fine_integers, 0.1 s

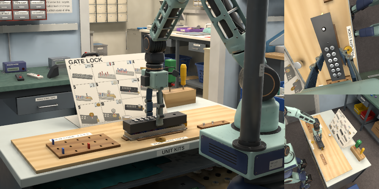R 418 126 955, 0 0 -100, -100 0 0, 58. Base. Camera -841 912 1395, 84 -49 -23, -50 -86 0
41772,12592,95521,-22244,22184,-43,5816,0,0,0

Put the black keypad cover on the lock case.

41772,12592,95221,-22229,22181,-37,4847,-10,15,0
